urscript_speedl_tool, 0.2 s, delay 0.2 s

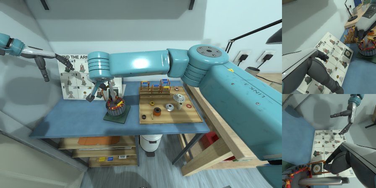R -188 292 370, 10 92 39, -82 -15 55, 0, tips 15 37 124, 16 52 126, 7 45 63. L -402 236 415, 15 99 -2, -57 7 -82, 96, tips 15 12 123, 21 -106 124, 4 -106 125. Base. Head -12 42. Camera 1303, 0 67 74, 100 0 0

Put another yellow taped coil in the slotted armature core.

speedl(in_tool([0.008, -0.020, 0.016, 0.00, 0.00, 0.00]), a=5) # right
rq_move(255) # right
set_thumb([0.000, 0.000, 0.000]) # right
set_index([0.000, 0.000, 0.000]) # right
set_middle([0.000, 0.000, 0.000]) # right
speedl(in_tool([0.000, 0.000, 0.000, 0.00, 0.00, 0.00]), a=5) # left
rq_move(0) # left
set_thumb([0.000, 0.000, 0.000]) # left
set_index([0.000, 0.000, 0.000]) # left
set_middle([0.000, 0.000, 0.000]) # left
set_base([0.000, 0.000, 0.00])
set_head([0.00, 0.00])
